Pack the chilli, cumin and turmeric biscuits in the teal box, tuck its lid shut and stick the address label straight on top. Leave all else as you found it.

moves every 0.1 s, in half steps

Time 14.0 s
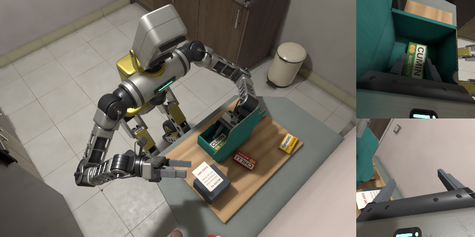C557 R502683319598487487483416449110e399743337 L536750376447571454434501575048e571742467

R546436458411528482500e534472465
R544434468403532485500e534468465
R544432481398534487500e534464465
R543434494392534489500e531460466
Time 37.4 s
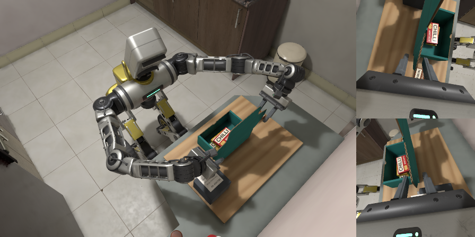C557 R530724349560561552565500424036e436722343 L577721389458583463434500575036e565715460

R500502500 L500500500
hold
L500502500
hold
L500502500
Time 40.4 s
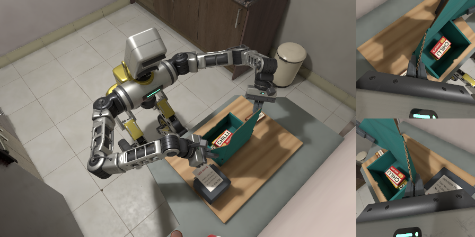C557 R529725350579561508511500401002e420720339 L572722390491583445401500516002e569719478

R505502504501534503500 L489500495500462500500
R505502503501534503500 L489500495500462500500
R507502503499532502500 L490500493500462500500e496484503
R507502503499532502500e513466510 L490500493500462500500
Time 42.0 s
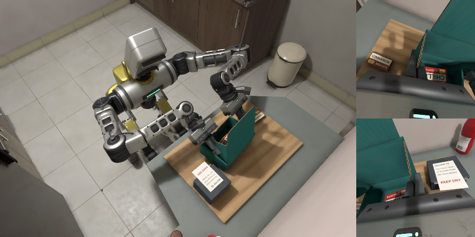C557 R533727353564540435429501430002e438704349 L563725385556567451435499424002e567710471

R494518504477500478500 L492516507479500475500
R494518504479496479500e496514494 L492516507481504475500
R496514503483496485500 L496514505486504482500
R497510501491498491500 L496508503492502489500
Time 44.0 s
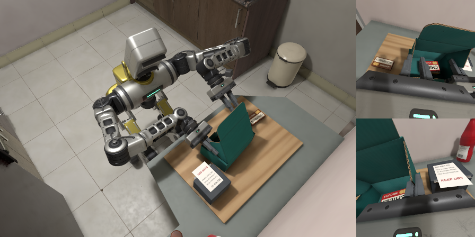C557 R532729354571518432431501428002e437708347 L552712395555550433423501437020e567708481

L502424492504536500500
L504424491505538498500
L504422491505538498500
L504424491505538498500
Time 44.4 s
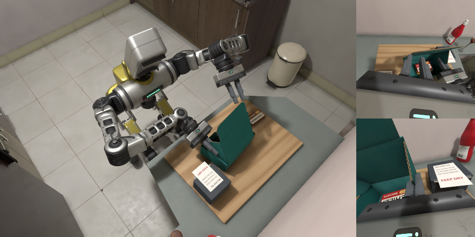C557 R532729354571518432431501428002e437708347 L552695393535552422408504461020e566707485

L502424490504540497500
L502424492503538499500
L503424493504538500500
L503426493505538498500
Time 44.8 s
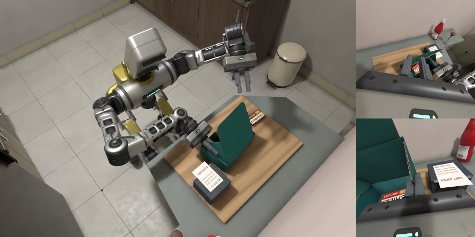C557 R532729354571518432431501428002e437708347 L553680391514555418401505486020e565703481

L503430493505538498500
L503444488505538498500
L503464484505538498500
L502490477504536500500
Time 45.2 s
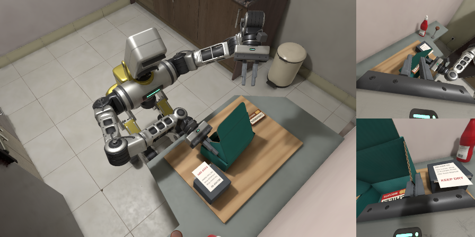C557 R532729354571518432431501428002e437708347 L553668388488559420402506519020e561697472

L500512471504536500528
L501540465504536500500
L500560462506538501500
L501570461505538503500
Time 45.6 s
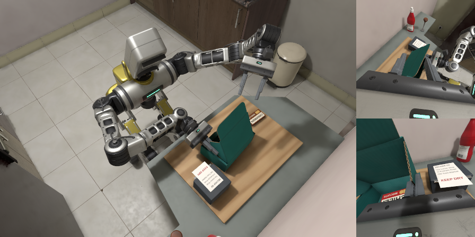C557 R532729354571518432431501428002e437708347 L553677381466562429411504546048e561700463

L499574460505536503500
L497574463506534501500
L490568469506530501500
L481556484507522499500
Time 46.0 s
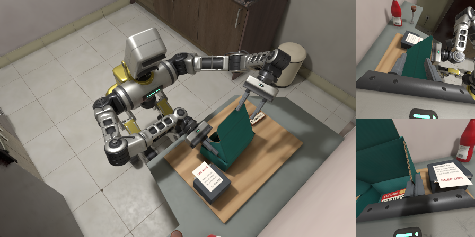C557 R532729354571518432431501428002e437708347 L552691374451564441423500564048e561707454

L471546502508512497500
L469542514510504498500
L472548518512500497500
L481558511513500495500
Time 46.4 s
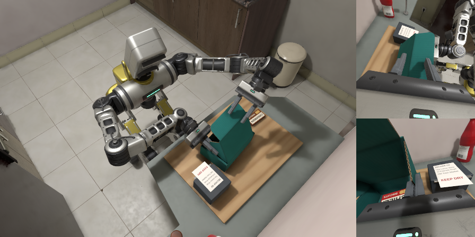C557 R532730354571517432431501428002e437708347 L545701377449569449427497569048e563712456

L492562503513500495500
L503560493511500496500
L513554486510500498500
L514542484507498499500
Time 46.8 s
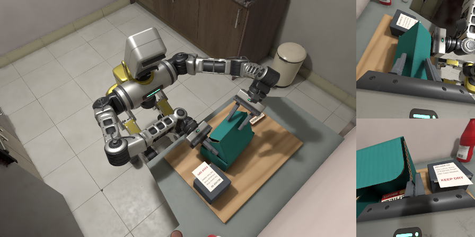C557 R532730354571517432431501428002e437708347 L546711376449573454428493569048e565717456

L512528488
L508516493
hold
hold
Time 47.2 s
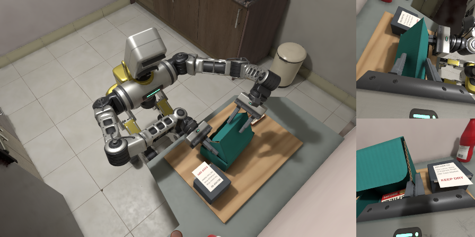C557 R532730354571518432431501428002e437708347 L547714374449574455428492568048e565718456

R501504498501500503518
hold
hold
hold
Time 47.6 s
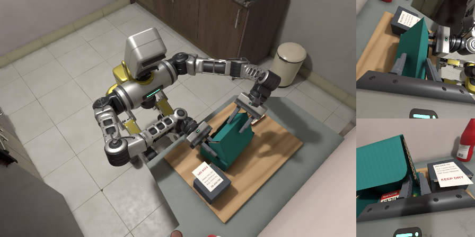C557 R532730354571518432431501428020e437708347 L547714374449574455428492568048e565718456

R499498502
R490496511
R477494520502500501500
R459492527504500500500
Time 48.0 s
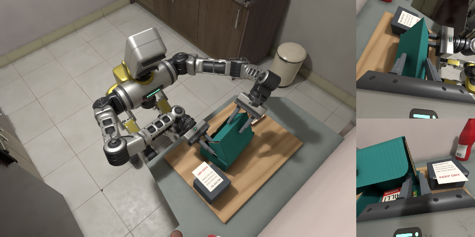C557 R528729357571519432431501428020e437708347 L547714374449574455428492568048e565718456

R442494530509498495500
R435500511516498490500
R435510487524496487500e422518472 L503504499
R438516473529494485500e402528469 L499506502498500495500e503498512
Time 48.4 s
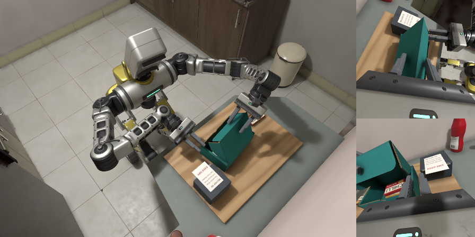C557 R514730358574523437434517427020e425709343 L547715374450574455428492569048e565718456

R441516470533494482500e394542472 L496510505492500489500
R449514472533492482500e395542484 L491516509484498482500
R458512476531492481500 L487524514479498475500
R469508481531492481500 L484528515475498473500
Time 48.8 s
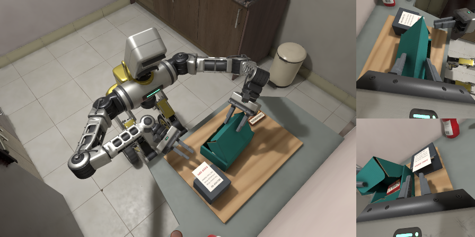C557 R504733353581526448442543431020e403718339 L544718377461574445428512568049e567720463

R477506487531492481500 L484530515475500473500
R488504492532490480500 L487532514476500471500
R495502496530490479500 L488534512476500471500
R501498498529490481500 L490534511477500474500
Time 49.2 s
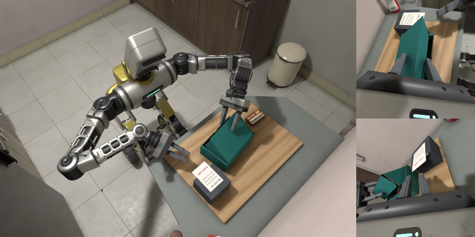C557 R501733351588524460455566440020e390725340 L541724380476568431433540563049e570726474

R500498500529490481500e463516509 L491532509483500481500
R501500498529490481500 L494524508499498497500
R502500496531490481500 L494516508516498514511
R503502493531488481500 L494514508524500524500
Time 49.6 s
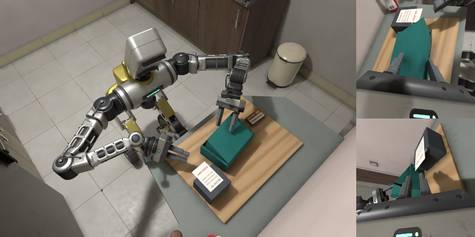C557 R501733351594519470468582452020e383730342 L540727381477568430434541562060e570728478

R502502490531488481506 L492512507527500528500
R505506485531490481500 L491516509530500530500
R506508483531490481500 L491520509530500530500
R508508479533490482500e490540506 L493526506527500528500
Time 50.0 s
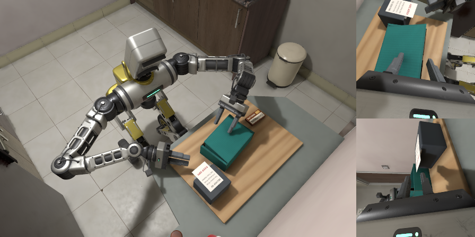C557 R503734347598510483486596474026e378735344 L538731383459574446428510568061e570728474

R506508478532490484500e495544506 L496528503522498524500
R506510478531490486500e499542506 L497524501517498517500
R506508478529492485500e502534505 L500518500511500510500
R505506485521494488500e503524504 L500508500506500505500
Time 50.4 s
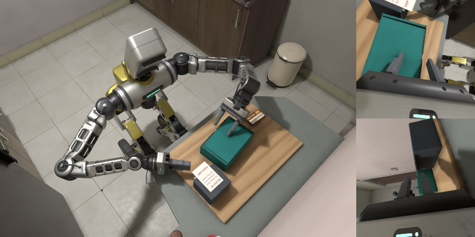C557 R504736343600503491497600494026e378744345 L538734383452574453427496568060e570730471

R502504490512496493500 L500504500
L501496498
R501500498 L508484493501496498460
R500500500500500500500 L524466476497486496460
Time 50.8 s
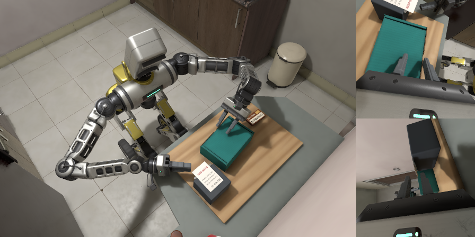C557 R504736342600500493500600500026e378745345 L539732382453574452426496567025e570729470

R500500500 L541458460495478496472
L554462450495472496500
L558468448494470493500
L546478458494476493500
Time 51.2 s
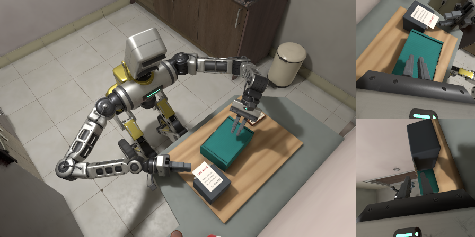C557 R504736342600500493500600500026e378746345 L550724372467574442414501551012e568723465

L529486472495484496500
L515494487
hold
hold
hold
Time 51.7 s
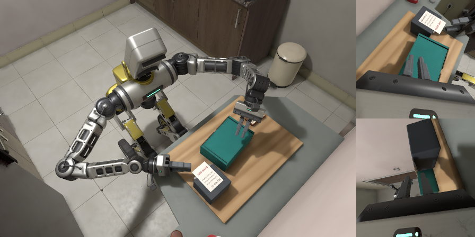C557 R504736342600500493500600500026e378745345 L553723369471574439411503546012e568722463

R507500499
R516500499
R529500498e531518490
R537502497
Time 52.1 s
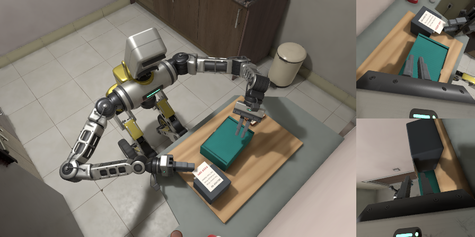C557 R508736342600500493500600500026e381747344 L553723369471574439411503546012e568722463

R532502497
R521500497
hold
R503500499
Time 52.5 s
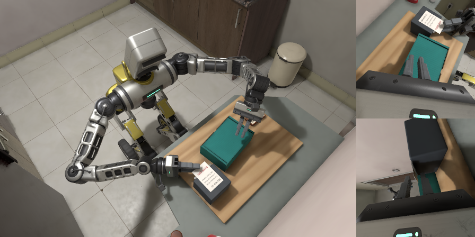C557 R513737341600500493500600500026e387749343 L553723369471574439411503546012e568722463

R500500500
R500500500500500500474
hold
hold
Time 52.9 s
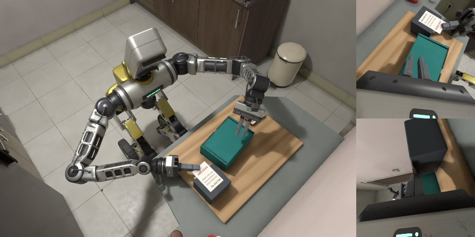C557 R513737341600500493500600500000e387749343 L553723369471574439411503546012e568722463

hold
hold
hold
R498490504
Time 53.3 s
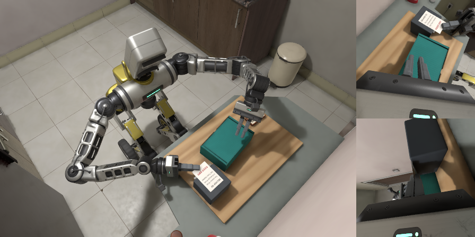C557 R513737341600500493500600500000e387749343 L553723369471574439411503546012e568722463

R498480508500498500500
R505464522501494503500
R516454536501490507500
R532452559500482513500
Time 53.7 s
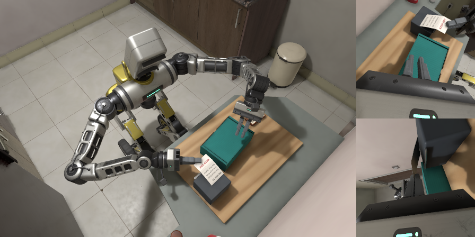C557 R515728347600504499496600500000e389743341 L553723369471574439411503546012e568722463

R544458576501476516500e553422481
R551468584502480514500e568444483
R554482587504486511500e578478488
R557496586507496503500e589516493 Le500502500
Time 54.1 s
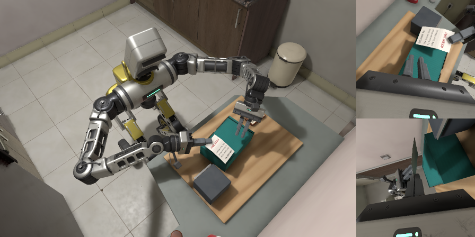C557 R526722366598513512487599501000e403732337 L553723369471574439411503546012e568722463

R556504579507504499500 Le500494504
R547516564511508501500
R534522549516510503500e575556515
R519528529521510512500e551544513
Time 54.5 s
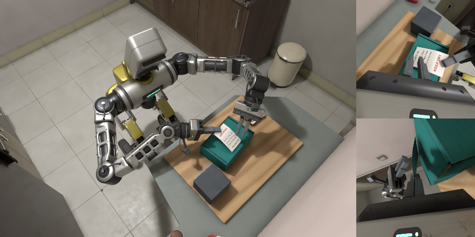C557 R536726379599514507485598512000e422741339 L553723369471574439411503546012e568721464

R509530513520506518500e531520510
R503524504517502517500e512500503
R499512502510500511500
R500506500506500507500
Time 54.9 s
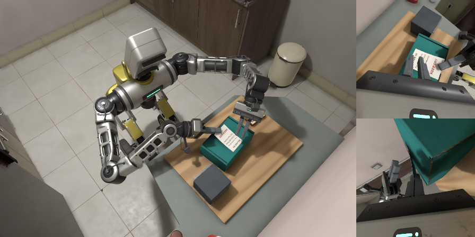C557 R536730380597524507475594523000e426743340 L553723369471574439411503546012e568721464

R500502500
hold
hold
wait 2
L497506496
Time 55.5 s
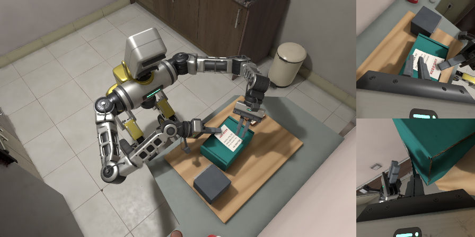C557 R536731380597524507474594523000e426743340 L553723369471574439411503546012e568721464

L494514493
L489528490
L484536486
L486538487500498500500
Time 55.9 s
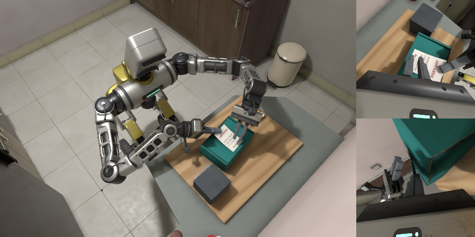C557 R536731380597524507474594523000e426743340 L551728367471574439411503546012e568724463

L489534490
L495526496
L498518499
L500510500
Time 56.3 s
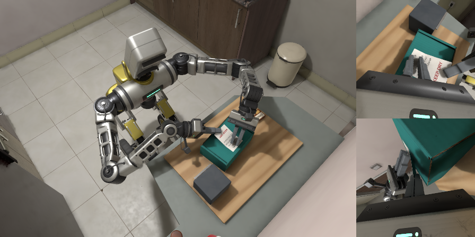C557 R536731380597524507475594523000e426743340 L549733366471573438411503546012e568726464

L500510500
hold
hold
R500500500500500500513
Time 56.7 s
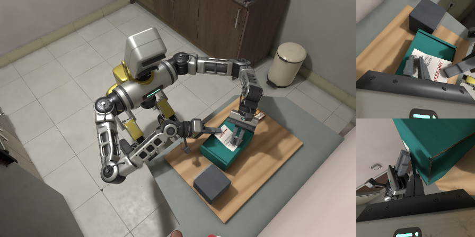C557 R536731380597524507475594523000e426743340 L549734366471573438411503546012e568727464

hold
hold
hold
R497500501
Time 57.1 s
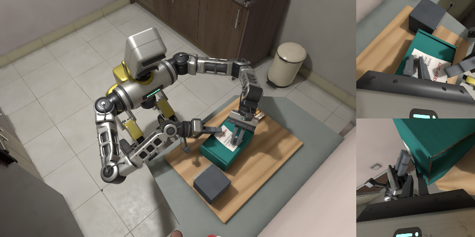C557 R536730380597524507475594523013e426743340 L549734366471573438411503546012e568727464

R493500501
R484498501
R473496505
R461490495
